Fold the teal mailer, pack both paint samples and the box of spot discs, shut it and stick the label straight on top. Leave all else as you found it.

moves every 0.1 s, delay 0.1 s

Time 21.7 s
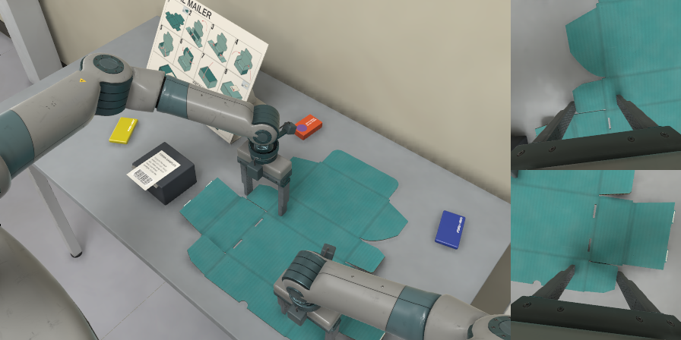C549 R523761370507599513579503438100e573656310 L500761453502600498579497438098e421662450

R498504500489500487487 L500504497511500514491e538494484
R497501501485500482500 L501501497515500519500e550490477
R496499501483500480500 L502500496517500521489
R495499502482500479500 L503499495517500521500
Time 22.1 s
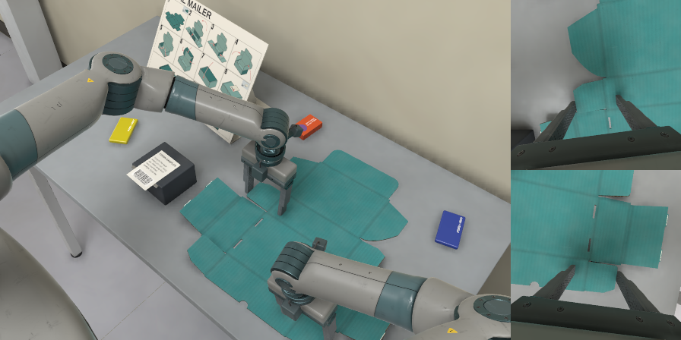C549 R523759370517598505578490438098e570655319 L500759453492599506578510439095e428659448

R494500503483499479485 L504500494516500521488
R492500504483499480500e453506564 L505501493516500520500
R492501505485499481487e454506557 L506501493515500519488
R495499502489499487500e468505537 L502500496511501514500
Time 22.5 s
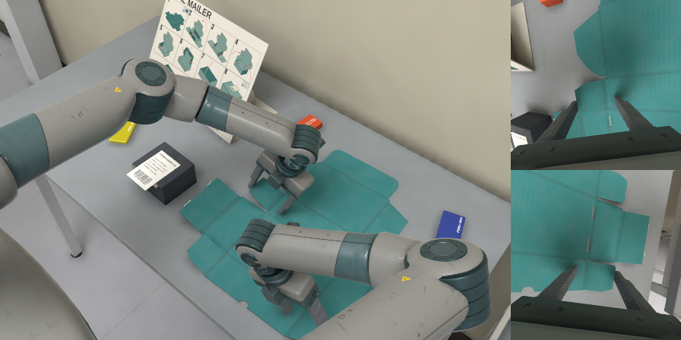C549 R522755371539591487572461443089e558653339 L501756452470592524573538443088e445657438

R499497499495499494514e488500514 L498499499505501506516
R502494496502499503500 L495495501498501497500
R502490496509499511511 L494490502492500490523
R503487496513500516500 L494489501487500484500
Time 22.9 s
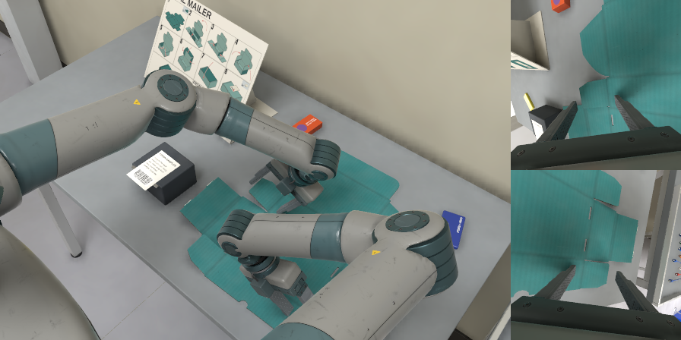C549 R522753371549585479567448447097e551653347 L501753453460586532568552447098e452657432

R507483496516500520505 L494484499484500481504
R523485499515500522500 L494485482485500481500
R542489504513501522500e545483417 L496492461487500484500e461494524
R562495508510501523500e539486414 L498499442488500486500e472501515
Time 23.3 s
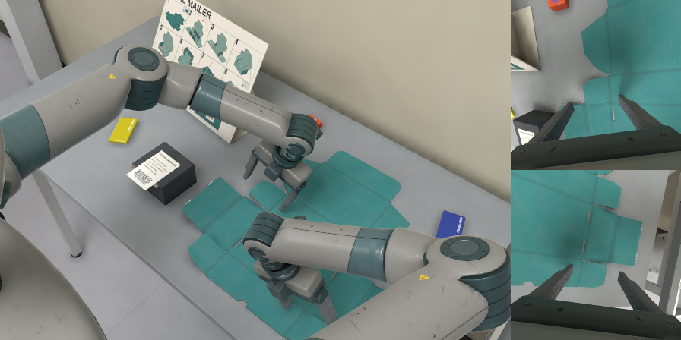C549 R525749370531595493576471441108e565647330 L500750452477595518575530441108e436652445

R573497511509501524496e530491418 L500503432488500486496e478506511
R576498512509501524500e522499427 L499504431488500487500
R569497511509501522500e514504443 L498504436489500488500
R547497507507500515500 L497502456
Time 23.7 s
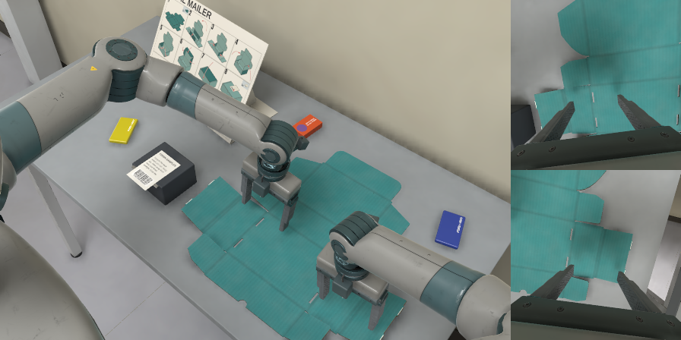C549 R546748373504600502579498439104e577644303 L500750433493600507578510438104e427652449

R525497504 L498501476
L498500492498500498500
R501499501501500500500
hold
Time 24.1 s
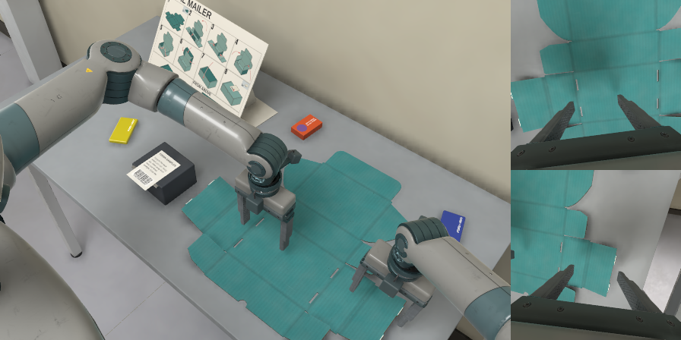C549 R558747375490599508578512439104e579645294 L500750421500600501579501438104e425655450

hold
hold
hold
hold
hold
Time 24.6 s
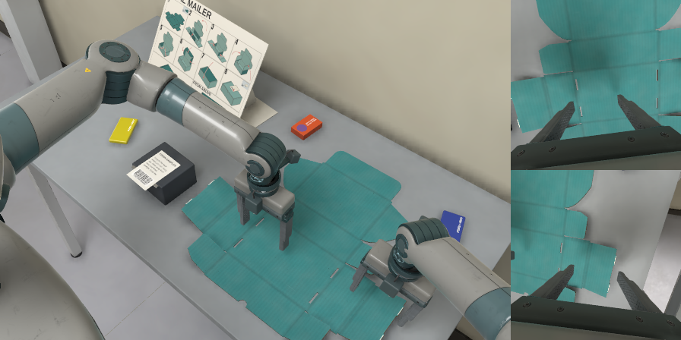C549 R558747376490599508578512439104e579645294 L500751421500600500579500438104e424655450

R498500500
hold
R498500500
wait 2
R497505498500501500500 L500517500500501500500
R496512497500502500500 L500532500500502500500
R495519496500503501500 L500536500
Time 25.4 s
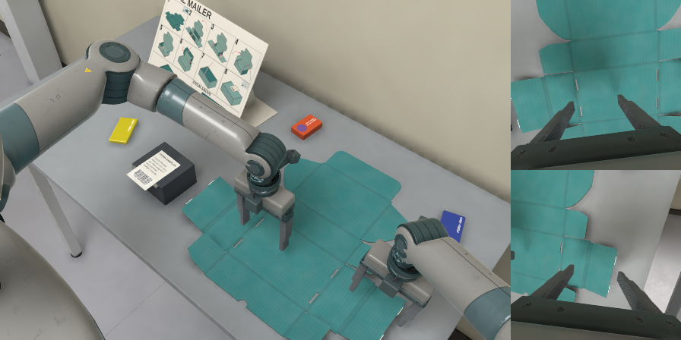C549 R558748376490599508578512439104e579645294 L500751422500600500578500438104e424655450

R497522498 L500528501
R498522499501501501500 L499519500
R497521500 L499514500
R492515505
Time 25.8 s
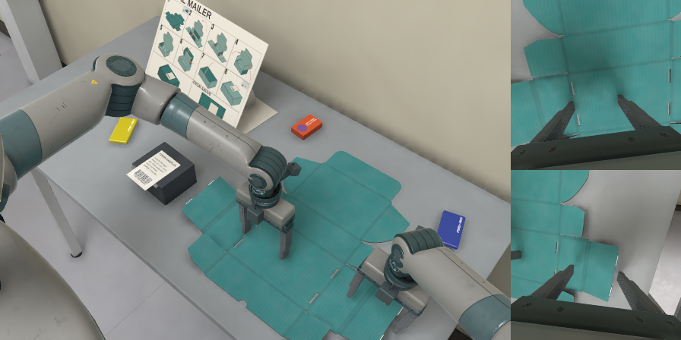C549 R557754375490599508577513437104e579649294 L500761422500600500577500437104e425661448

R488506510501500501500 L498514500
R487494513503500503500
R488485512505500505500e501496497
R488479511507500508500
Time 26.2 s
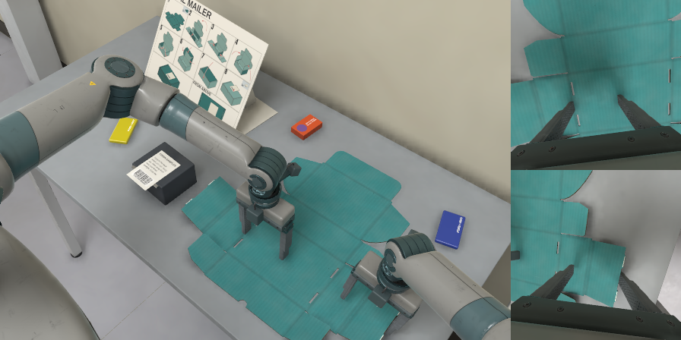C549 R554757376489599509576515437106e578652296 L500761422500600500577500437104e426662448

R486477512508500509500
R483478515508499509500
R479480518507499508500
R475483522505499507500
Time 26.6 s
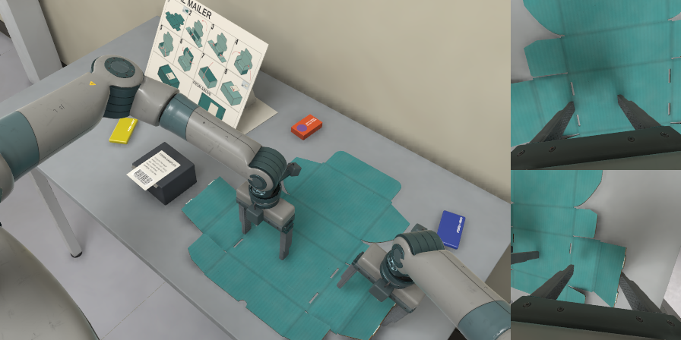C549 R551751379481597517575525438105e579650293 L500761422500600500577500437104e426662448

R471486525504500505500
R468492526503500504500e496502521
R468499526503500504500e495505522
R468505526504500505500e494510522
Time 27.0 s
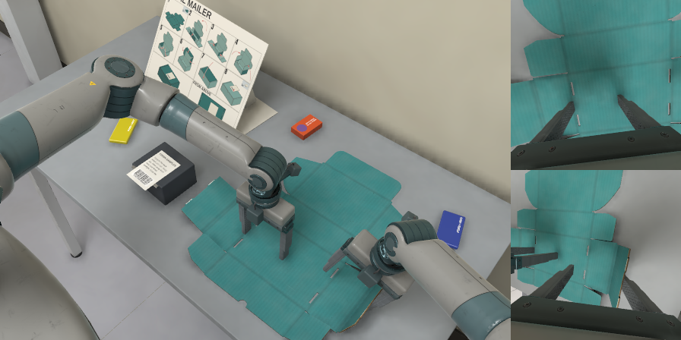C549 R544746386476595520573531440107e578651296 L500761422500600500577500437104e426662448

R476510519503500504500
R492498505501500502500
R508482492499500499500 L498510499
R518464485497500496500 L498495499
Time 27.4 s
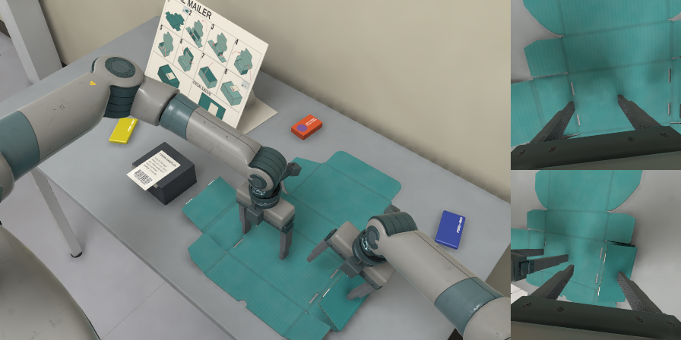C549 R536748392473593523572535441104e577653302 L500761422500600500577500437104e426662448

R518458485495500494492 L497477501e497485505
R499473501492500490500 L489461508499501499500e485475512
R477494517488500487500 L478452517499500498500e469468519
R458514531486500484503e471492589 L461464531497500497500e449476523
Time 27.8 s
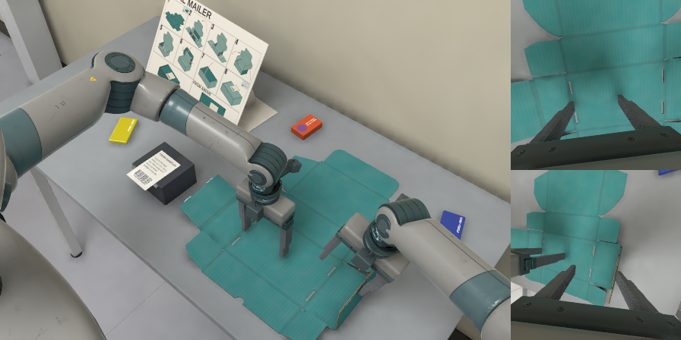C549 R541738389477595520574530440096e578644299 L500758422500600500577500437104e424658450

R454524537486500483506e461500597 L448482542496500496500e434486523
R461533532489500486500e461510581 L441494550496500495500e425495520
R472537523492500490500e467518559 L439499550496500495500e422498515
R484529512496500494500 L442499547496500496500e427499510
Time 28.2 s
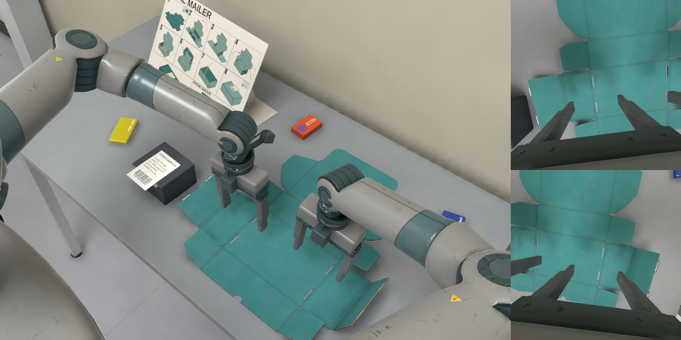C549 R527743399495600504577506437102e567643327 L485747434504600496577494437104e405652457

L449499541496500496500e436499505
L465499528e458499502
hold
L493500504
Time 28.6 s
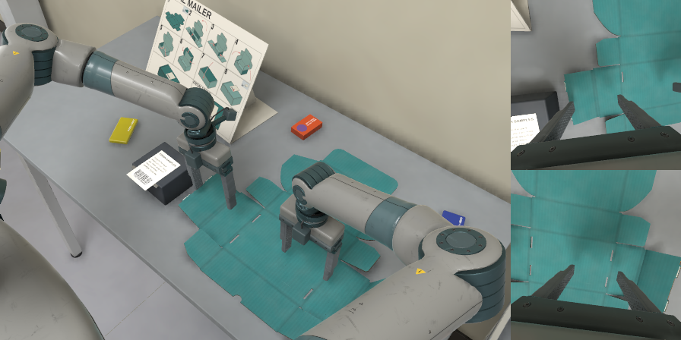C549 R523750402500600500577500436102e562647335 L468747448510599492577488437104e382651459

hold
hold
hold
hold
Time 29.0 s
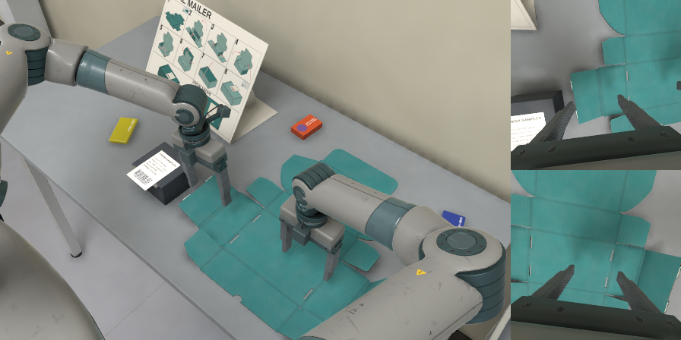C549 R524751402500600500577500437102e562647335 L466747449510599492577487437104e380651459

R500499498
R501499497 L501499498
R502499497
hold
hold
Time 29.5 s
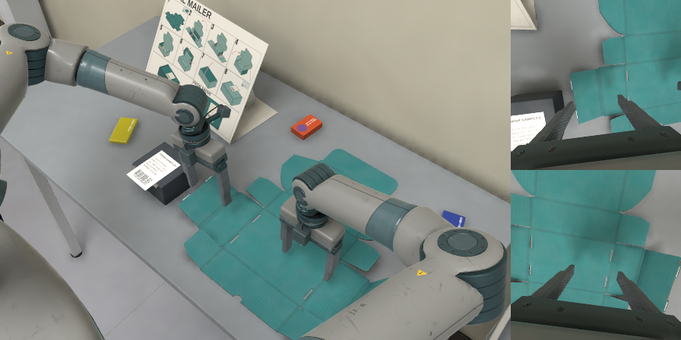C549 R524750402500600500577500437102e562647335 L466747449510599492577487437104e380651459

hold
hold
R495507504500501500500 L498502503502501501500
R491514507 L497505506503501503500
R490523507 L497511507
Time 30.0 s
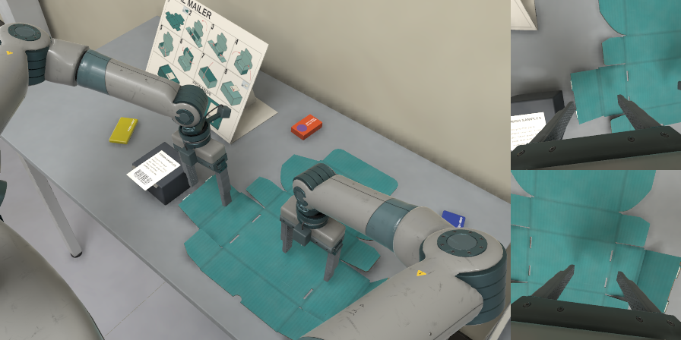C549 R523751403500600500577500436102e562647335 L466748450509599493576488437104e380651459

R493526505500501500500 L498516504501501502500
R497524501 L499519501
R499520499 L500519498
R500516499 L501519498
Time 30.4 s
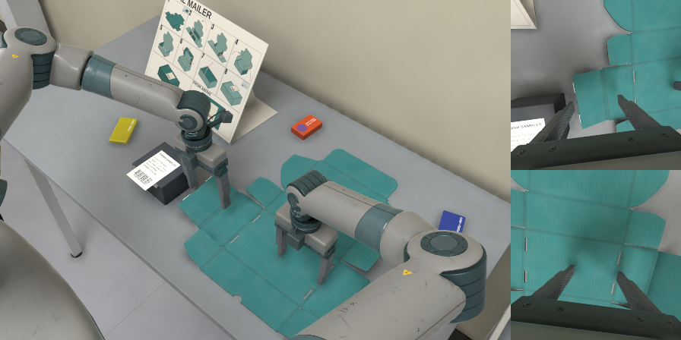C549 R521760405500600500576500435102e559653338 L466753451507600494576491436104e382653459

R500513499 L501518497
R500513498500500500503 L505511494498500497500
R500513498500500500503 L510501492496500494500
R500513498500500500503 L513490491494500492500e492501500
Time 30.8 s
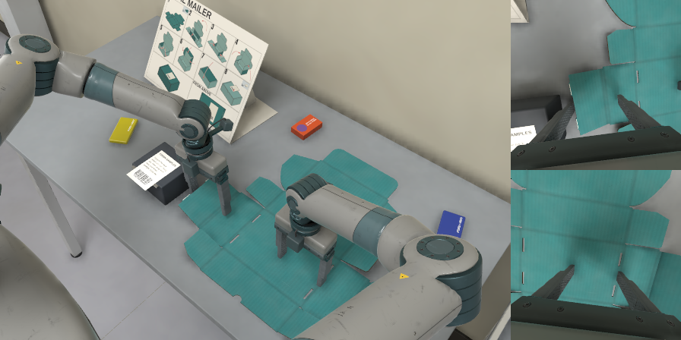C549 R521761405500600500576500435102e558655338 L466758450508599493576489436104e383656458

R500513498500500500503 L511483491493500491500e488496501
R500513498500500500503 L512479490492500491500
R500513499500500500503 L514478488492500491500
R500513499500500500503 L518479484492500491500
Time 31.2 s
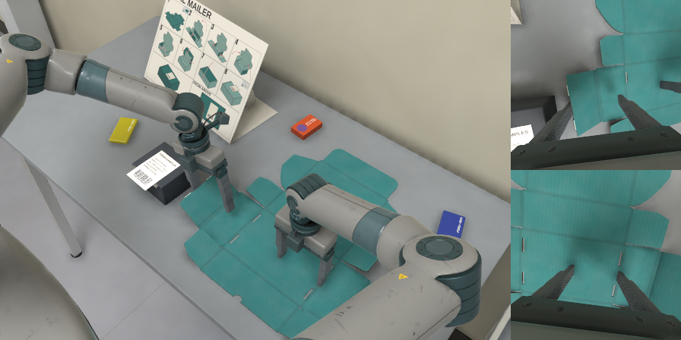C549 R521761405500600500576500435102e558655338 L469753448517598486575478437105e380656458

R500513499500500500503 L522480481494500493500
R500513498500500500503 L526483478495500494500
L529486475496500496500
L529493475497500496500
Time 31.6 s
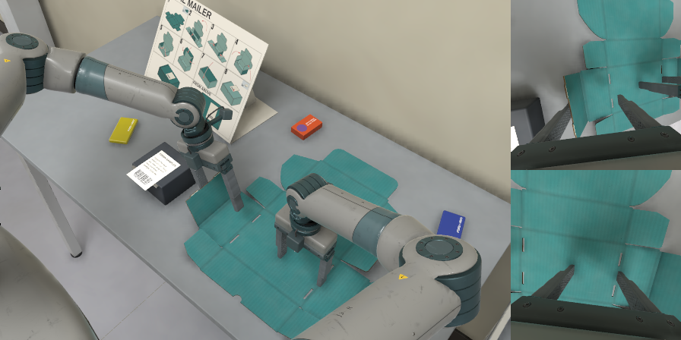C549 R521761405500600500576500435102e558655338 L476747442524595480572468439104e379655458

L528500476497500497500
L529506475496501496500e521508498
L520509482497500497500e516508498
Re497504503 L504495496499500499500
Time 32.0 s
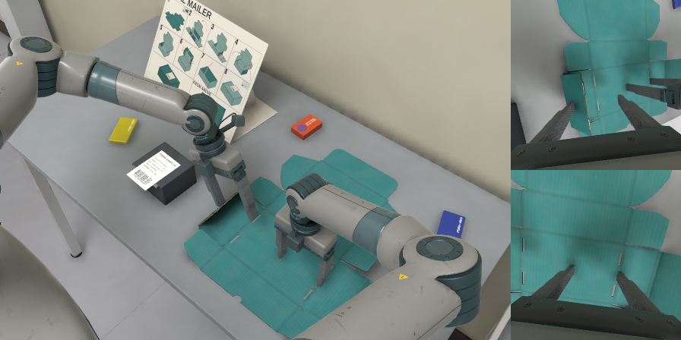C549 R521761405500600500576500435102e558655338 L484747435527594477571465439104e385657458

L489478512501500501500
L484464526503500503500
R500510498 L489462537503500503487
R500495498 L509479546502500503500
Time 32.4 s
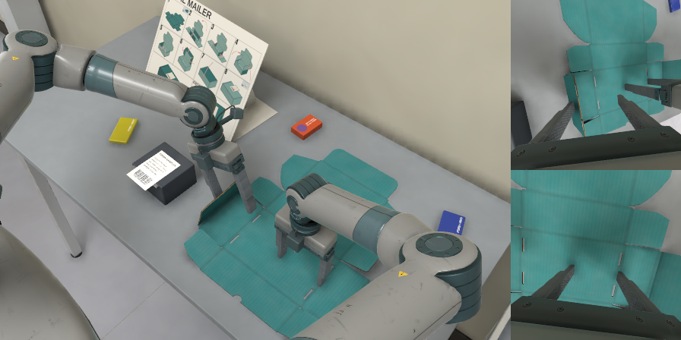C549 R521761405500600500576500435102e558654339 L482741439526594479572467439104e384654459

R502478498 L528501552501500502475
R508461500502500502500 L540518552e548514494
R519450501504500503494 L541522546501500500489e552516492
R538459501506500507500 L529515531
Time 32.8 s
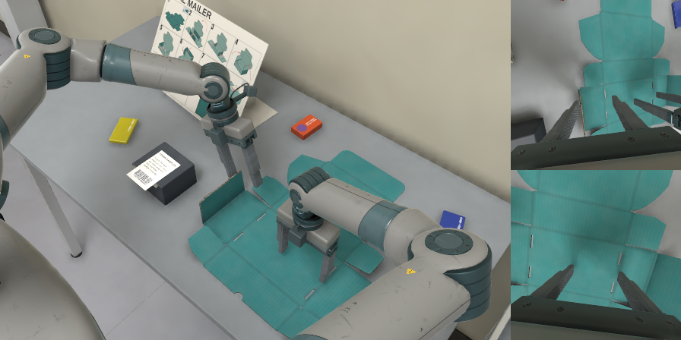C549 R523754405499600501576501435101e560651338 L490741456523595479573468439067e390653459

R554474502508500510488
R567486504510500512500
R570492505511500513488e520513456 L502501500501500500500
R568494506512500512500 L500500500
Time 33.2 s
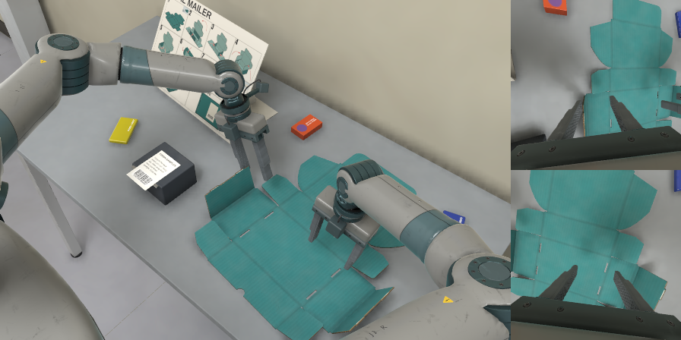C549 R539745406488599509576515436075e568647325 L495744462524595480572469439067e399655457

R561494505511500511491
R542496503
hold
hold
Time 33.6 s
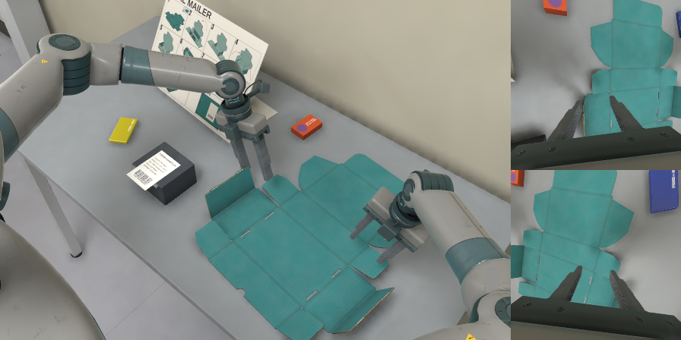C549 R558744408477595519573530439066e572652314 L496744462523595480573469438067e399655457

R501499500
hold
hold
R507509491500507500500 L518504502500506500500
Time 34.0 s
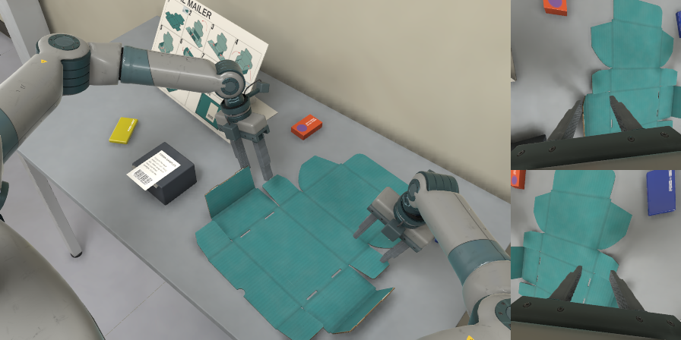C549 R559744409477595520573530439066e573652314 L496744462524595480572469438067e399655457

R512519484500512500500 L535510504500510500500
R511533484500512500500 L539523503500511500500
R505539492 L530534499
R496531502e492519510 L518536493501504500500
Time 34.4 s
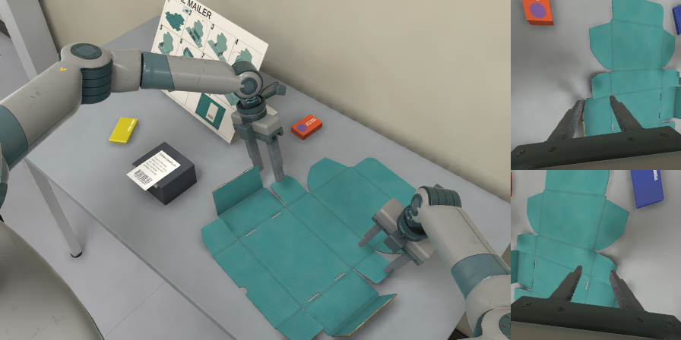C549 R562750405479595522566530431066e573655310 L505748464521595477567469432067e410659454

R489516510e492510516 L512528490
R487498512 L509510488
R488487510 L509494488
R490481509 L509484489
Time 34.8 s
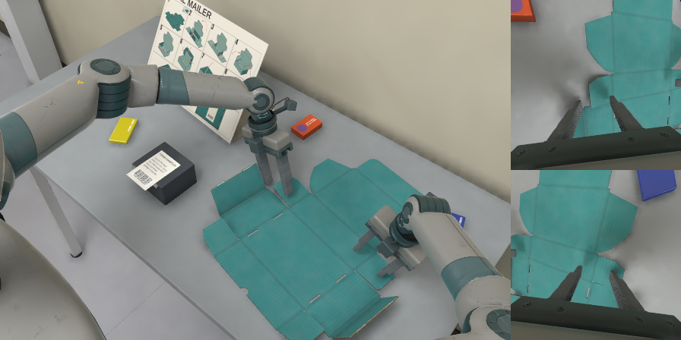C549 R559756408479595522565530431066e572659313 L509756461521595477565469430066e418665450

R490479510501500500500 L510480488e508489499
R485482514501500501500 L513480484499500499500e511490498
R481485520502500502487 L517483479498500498489
R476490525503500503500 L521488475497500497500
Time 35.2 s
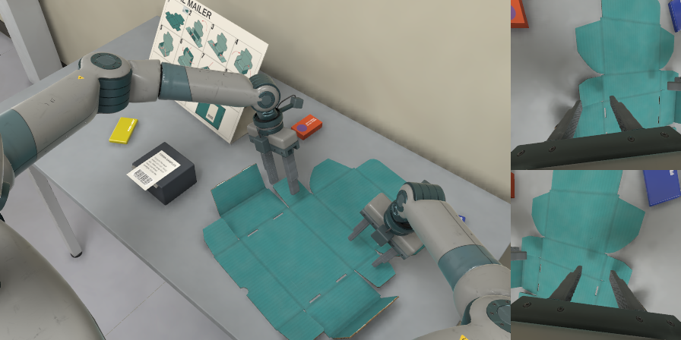C549 R556750411479595523565531431065e571656315 L513750457521595477565469431066e419662451

R475496527505500504482 L524494472496500496480
R475507525506500505500 L524505472494500495500
R478516522506500506495 L522515474494500494494
R483523517506500505500e488526513 L517523479494500495500
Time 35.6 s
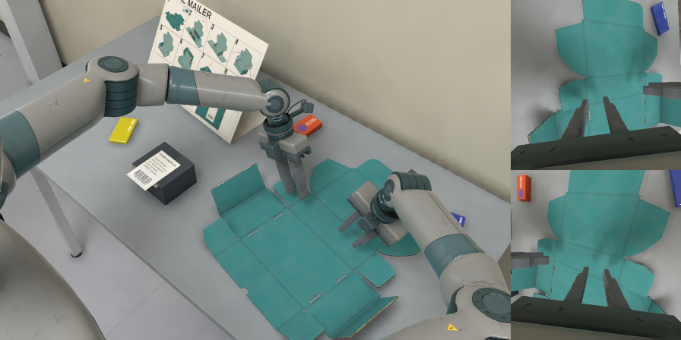C549 R548750420474593527563538432030e569658320 L521749448525593473563463432030e423662449

R487523512505500504500e490522509 L511524485495500495500
R493517507 L505518491
R496507502 L502507496
R502487496499500499500 L497486502501500500500e501489503
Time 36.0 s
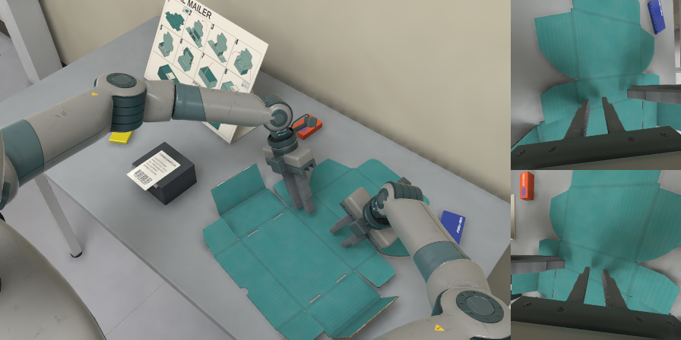C549 R544757424470590532562543434030e566664323 L525757444530590468561456434030e426670445

R506467491498500497500 L492467507503500502500e497475509
R512448486496500495500 L487448513505500504500
R512441479494500495503 L480441513506500506503
R502451467494500495500 L467451507506500505500
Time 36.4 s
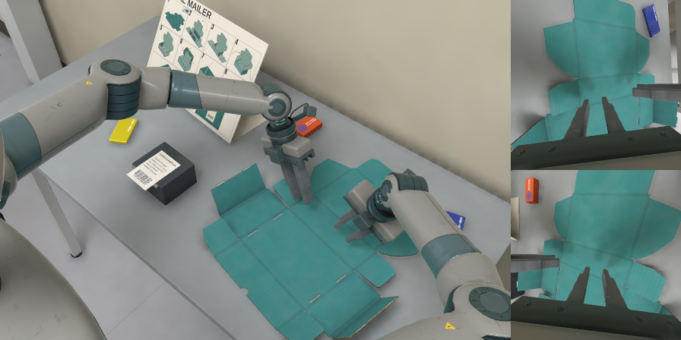C549 R547747421473592530563540433031e568659321 L523747446528592471562460433030e424664448

R490469453495500496507 L452469495505500504507
R476490441e517482460 L439490483503500503500e448484520
R469502435498500499507 L432502475501500502507
R465508432498500500500 L429508471500500502500
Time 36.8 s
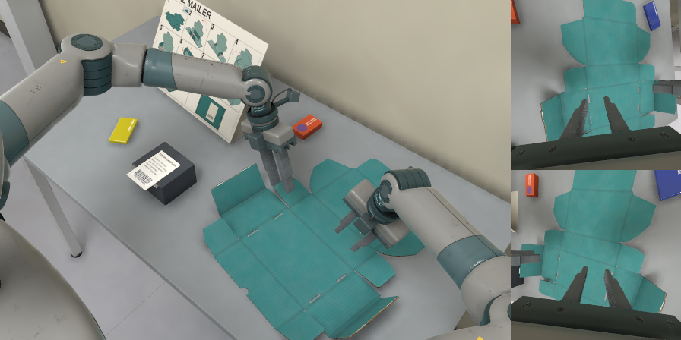C549 R544737407478594525564534431047e574648312 L508737445524594476564467431047e412654455

R463511432498500500506 L428511470500500502507
R463512432e508502461 L429512470
R463512432498499500507 L429513470500501501507
R466511436 L433512471500501501500e446500502
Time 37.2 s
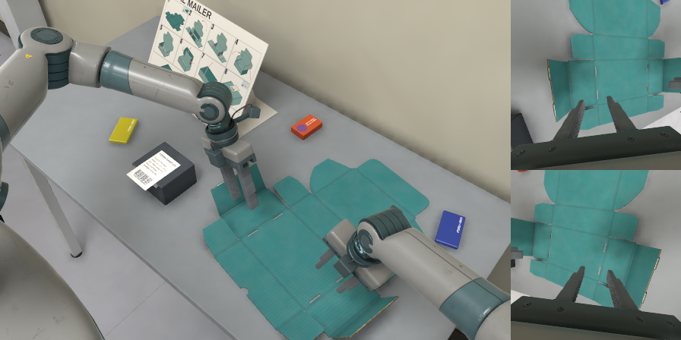C549 R533741385479595524565532431060e578647297 L486740436522595477565468431061e391653459

R469512443499499500506 L441513474500500501505
R477524462499500500500 L460523480
R485535482 L481535487
R490540499 L497540490
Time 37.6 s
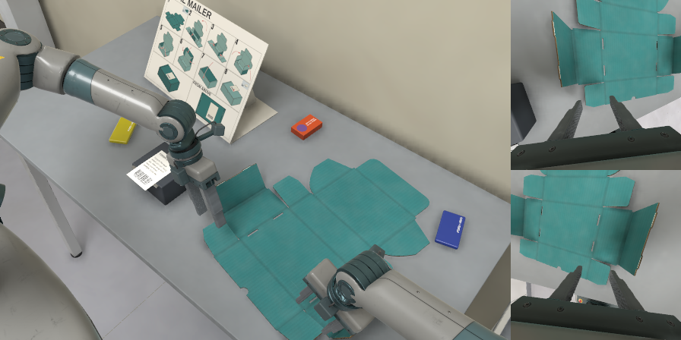C549 R524746368479595523565531431066e580649285 L468746428522595478565469431066e375653459

R492535507e494521519 L506535490
R490518510 L509518489
R488501510 L509499487
R488487510 L509485488
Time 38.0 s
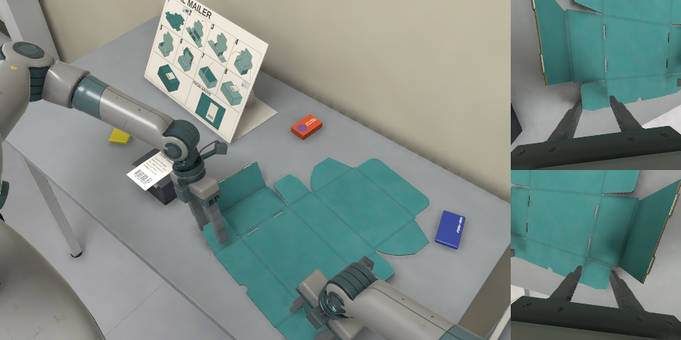C549 R521756370479595522565531431066e578656289 L470756425521595477565469431066e378660457

R488481511 L510479488
R486479514 L513480485
R482481518501500501491 L517482481499501499492
R478486523503500502500 L522487475497501498500e522499500
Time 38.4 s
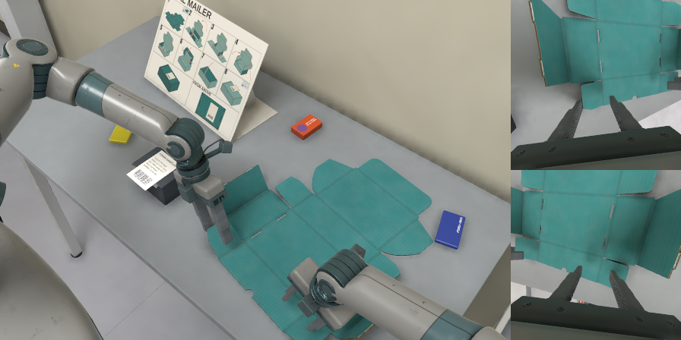C549 R517751374479595523565531431066e578655294 L474751421521595477565469431066e381658458

R474493527504500504472e494505524 L525493471496500496480e523506498
R474504527506500505500e493513521 L525504470494500495500e520513496
R475514526507500506493 L523515472493500494493e516521494
R481523520506500506500 L518523478494500494500
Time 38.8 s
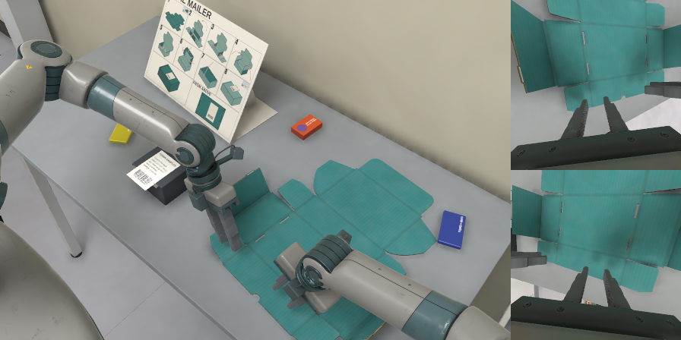C549 R509749382475593527564537432029e576656301 L482749412525593473563463432030e388659458

R486525514505500505500 L512525484495500495500
R492519507 L507519491
R496508502502500501500 L502508496
R501491498501500499500 L497489502501500500500
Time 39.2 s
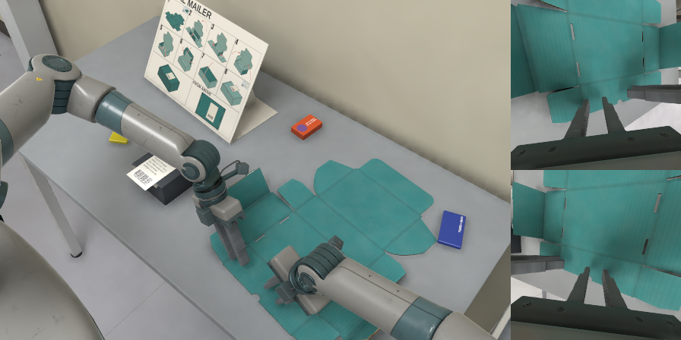C549 R505757387470590531561543434030e574664304 L486757407529590468561457434030e391667456

R505475493499500498500 L493470506503500502500
R508461489497500497500 L489452511504500503500
R510453486496500496503e509462497 L488445514506500505503e496460509
R510452480495500494500 L500452516512499505500e516460506
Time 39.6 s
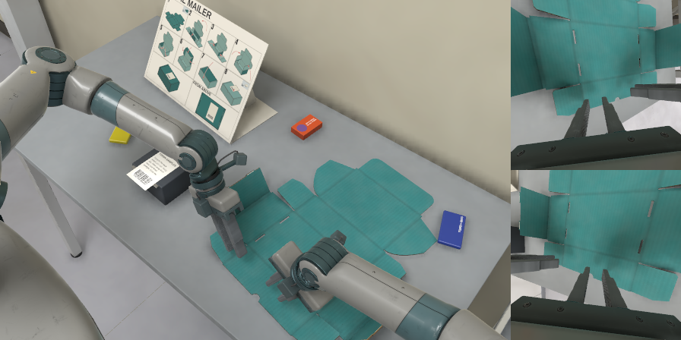C549 R507749385472591530562541433031e575660302 L484747410528591471562460433031e389663457

R507457475496500492496 L517466515519498504521
R498476464498500489500 L537485511525497503500
R489496457501500487484 L550499509529496502529
R483509455503500487500 L555508507530496501500
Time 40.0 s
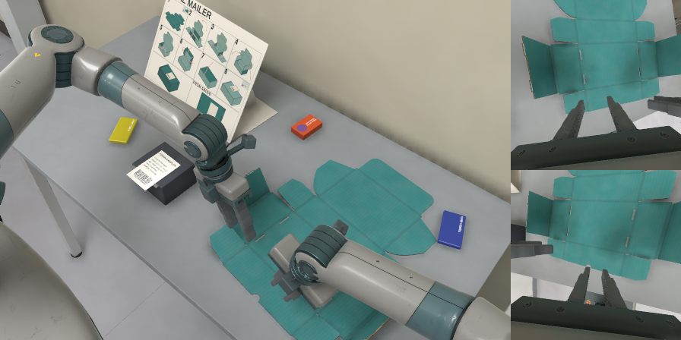C549 R508737377481594527566533432015e577649300 L489737415524597490565477428068e397651458

R483512460505501488488 L553509507529496500525
R487508473 L537507504521498499500
L520503502
R496500495
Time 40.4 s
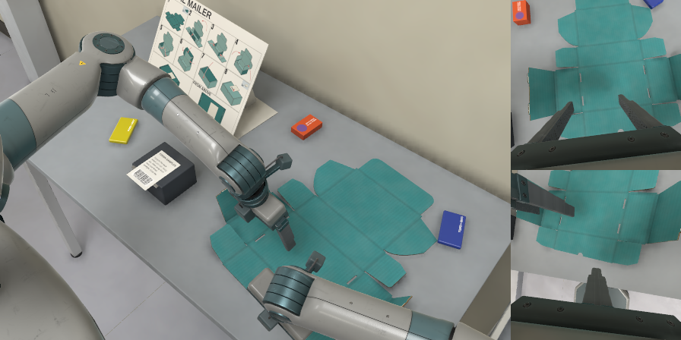C549 R504741365493595532569528433000e577656298 L505740417522596519568499427108e422651452

hold
hold
L499499499500500500500
L499499499
